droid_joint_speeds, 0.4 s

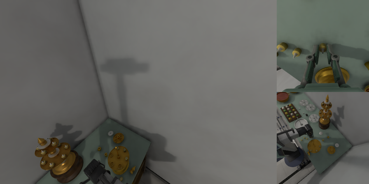R joints -89 76 48 48 0 -76 115, 59 537 26, 0 -1 -100, 44 90 -1, 19. Torso joints 699. Base. Camera 31 216 909, 71 43 -56, 52 -85 0

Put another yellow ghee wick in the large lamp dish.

[0.00, 0.12, -0.008, -0.008, 0.00, -0.12, 0.00, 0.84, 0.000, 0.000, 0.000, 0.000]
